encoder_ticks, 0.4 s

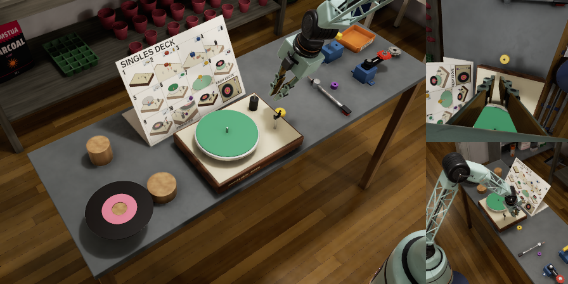R joints 7 27 116 19 24 65, 772 -41 154, 27 10 -96, -96 -2 -27, 14. Torso joints 159. Camera 0 806 1207, 52 -38 -76, -58 -81 1
2124,2353,3363,2269,2320,2784,14,159

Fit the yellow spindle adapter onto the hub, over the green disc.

2132,2447,3242,2075,2455,2817,54,159
